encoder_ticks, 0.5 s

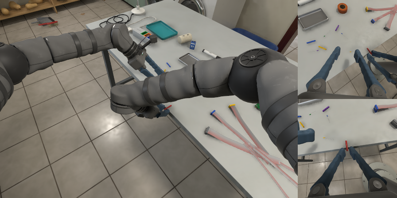R joints 85 -16 -123 76 -149 106 107, 528 64 1, 49 -41 -77, -64 -77 0, 14. L joints 72 36 -85 72 -86 63 -74, 648 107 67, 11 -63 -77, -98 -17 0, 50. Camera 112 14 584, 61 16 -77, 25 -97 -1
3013,1871,647,2908,352,3253,3268,14,2867,2462,1080,2872,1069,2763,1204,50

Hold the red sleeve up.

3016,1872,649,2912,353,3254,3267,0,2869,2471,1075,2895,1051,2741,1259,26
